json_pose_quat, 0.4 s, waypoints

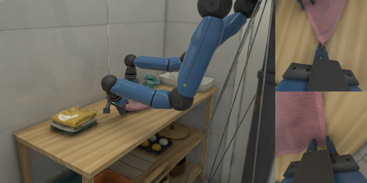R 602 -21 18, -2 3 -100, 83 56 0, 35. L 511 169 27, 14 -58 -80, -98 0 -17, 3. Base. Camera -243 1119 526, 54 -78 -31, -82 -58 2
{"right": {"position": [0.602, -0.021, 0.018], "rotation": [0.015, -0.469, -0.883, -0.008], "gripper": 0.035}, "left": {"position": [0.511, 0.169, 0.027], "rotation": [0.154, 0.653, -0.689, 0.272], "gripper": 0.003}, "base": [0.000, 0.000, 0.000]}

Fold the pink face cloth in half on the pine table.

{"right": {"position": [0.599, -0.023, 0.014], "gripper": 0.025}, "left": {"position": [0.512, 0.169, 0.027], "gripper": 0.004}}
